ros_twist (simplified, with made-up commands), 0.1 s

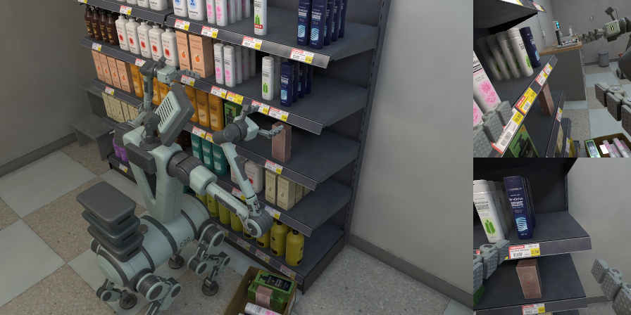R 328 -415 1107, 99 -5 -13, -9 -95 -30, 116. L 366 46 1109, 26 -96 -13, -97 -25 -2, 116. Camera -718 -1210 1856, 60 56 -58, 66 -75 -4

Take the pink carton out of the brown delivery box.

right_twist: {linear: {x: 0.063, y: -0.049, z: -0.170}, angular: {x: 0.03, y: 0.44, z: 0.19}}
right_gripper: {position: 0.097}
left_twist: {linear: {x: 0.000, y: 0.000, z: 0.000}, angular: {x: 0.00, y: 0.00, z: 0.00}}
left_gripper: {position: 0.116}
